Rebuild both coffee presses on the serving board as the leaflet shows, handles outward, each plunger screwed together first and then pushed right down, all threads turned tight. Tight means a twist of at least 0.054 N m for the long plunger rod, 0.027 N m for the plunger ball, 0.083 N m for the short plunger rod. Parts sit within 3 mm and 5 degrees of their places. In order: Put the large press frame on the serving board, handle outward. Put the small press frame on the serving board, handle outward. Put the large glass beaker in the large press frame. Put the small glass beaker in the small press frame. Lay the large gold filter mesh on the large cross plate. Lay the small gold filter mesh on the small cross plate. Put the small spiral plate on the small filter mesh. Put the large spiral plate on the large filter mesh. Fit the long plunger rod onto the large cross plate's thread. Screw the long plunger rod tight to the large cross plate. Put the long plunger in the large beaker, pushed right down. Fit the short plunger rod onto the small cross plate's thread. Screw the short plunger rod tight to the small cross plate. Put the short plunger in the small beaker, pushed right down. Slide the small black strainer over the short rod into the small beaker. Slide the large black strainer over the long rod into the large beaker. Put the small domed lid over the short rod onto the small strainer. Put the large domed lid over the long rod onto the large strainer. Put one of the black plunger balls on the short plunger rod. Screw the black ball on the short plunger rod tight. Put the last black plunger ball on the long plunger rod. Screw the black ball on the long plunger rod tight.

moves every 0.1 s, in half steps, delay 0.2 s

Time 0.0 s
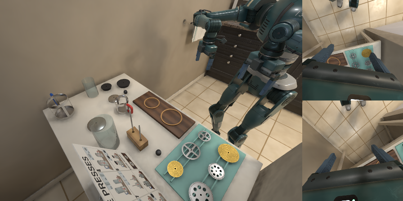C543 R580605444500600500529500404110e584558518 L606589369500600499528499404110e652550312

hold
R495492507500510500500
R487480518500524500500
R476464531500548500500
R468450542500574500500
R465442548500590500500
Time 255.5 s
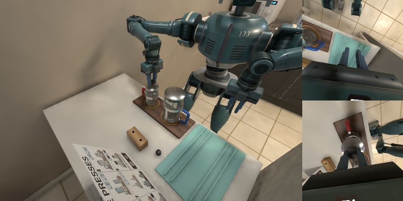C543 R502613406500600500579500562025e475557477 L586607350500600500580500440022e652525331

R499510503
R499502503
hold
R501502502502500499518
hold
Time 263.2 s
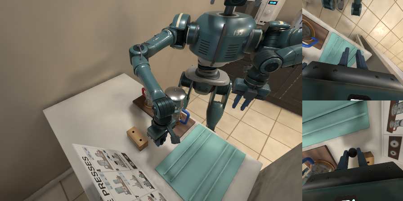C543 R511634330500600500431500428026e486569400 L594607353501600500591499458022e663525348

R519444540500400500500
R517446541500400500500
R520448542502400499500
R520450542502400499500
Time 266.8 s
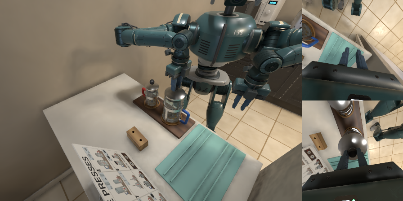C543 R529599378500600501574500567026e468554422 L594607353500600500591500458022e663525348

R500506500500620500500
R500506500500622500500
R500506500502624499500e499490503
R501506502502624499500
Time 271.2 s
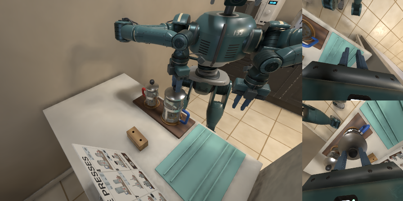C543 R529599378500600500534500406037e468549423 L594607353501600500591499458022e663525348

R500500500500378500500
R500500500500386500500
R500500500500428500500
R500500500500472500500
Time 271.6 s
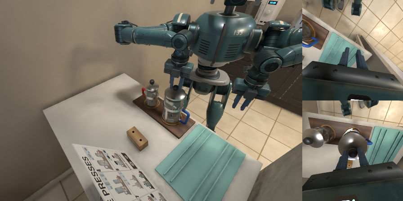C543 R529599378500600501594500467030e468552422 L594607353500600500591499458022e663525348

hold
hold
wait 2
R500502500500550500489e501490502
R500504500500600500500
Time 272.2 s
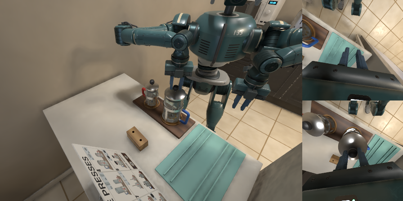C543 R529599378500600501599500489030e468553422 L594607353501600500591499458022e663525348

R500504500500620500500
R500504500500622500500
R500504500500624500500e503486501
R500506500502622499492
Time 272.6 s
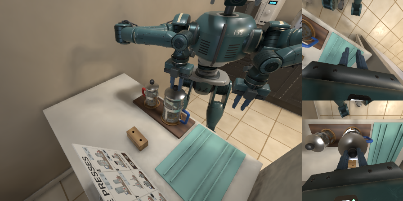C543 R529600378500600500577500437026e468552423 L594607353501600500591499458022e663525348

R500504500502622499500
R498504501500622500500
R499504503500622500500e500486504
R499504503502622499500
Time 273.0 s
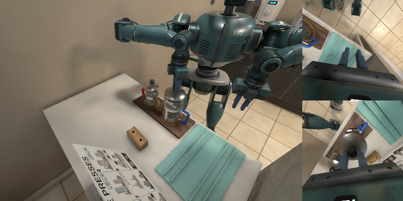C543 R529600378500600501499501400026e468549423 L594607353501600500591499458022e663525348

R500506500502624499500
R500504500500624500500e501488502
R501504502500622500500
R501504502502622499500
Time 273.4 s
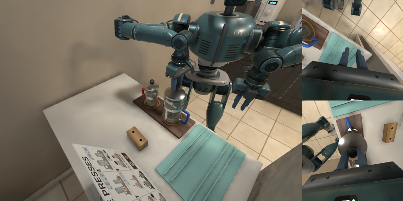C543 R529600378500600500421500439026e469547423 L594607353500600500591499458022e663525348

R501504502502622499500e502486504
R500504500502622499500
R500504500499622498500
R500504500499622498500
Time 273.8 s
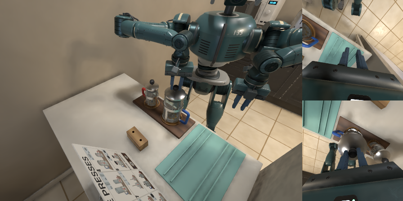C543 R528600378500600501403499524026e469544424 L594607353501600500591499458022e663525348

R501504502499622498500e504484503
R503504501502622499500
R502504499502622499500
R500504500499608498511
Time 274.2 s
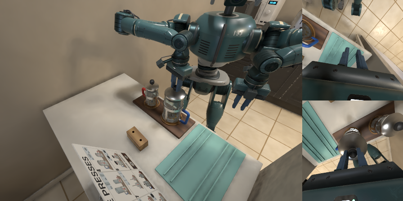C543 R528600378500600500458499591026e469541424 L594607353501600500591499458022e663525349

R500502500499524498500e502494504
R500500500500432500500
R500496500500386500500
R500496500500378500500
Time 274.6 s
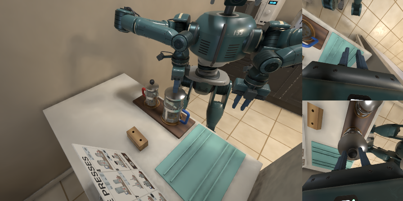C543 R528600378500600501518499598037e470539425 L594607353501600500591499458022e663525348

R500498500500378500500
R500500500500378500500e500510496
R500500500500376500500
R500500500498378501500
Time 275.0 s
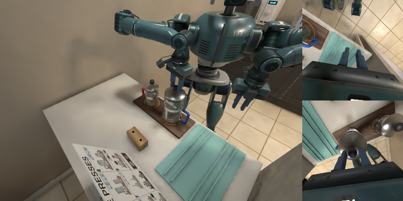C543 R529600378500600501437499578037e469542424 L594607353501600500591499458022e663525349

R500502500498378501500
R500500500500378500500
R500500500500378500500e501508497
R500500500500376500500
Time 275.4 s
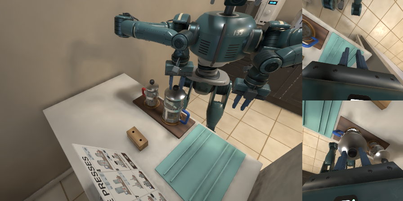C543 R529600378500600500400500499037e469545424 L594607353501600500591499458022e663525348

R500500500500376500500
R500500500500378500500
R498500501500378500500e499512498
R498502501500378500500
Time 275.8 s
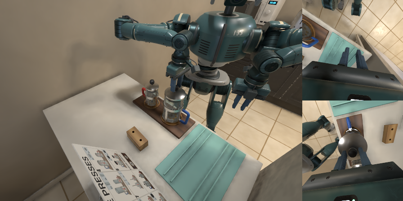C543 R529600378500600501439501421037e469547423 L594607353501600500591499458022e663525348

R500500500500378500500
R500500500500378500500e499510498
R500500500500378500500
R500500500500376500500
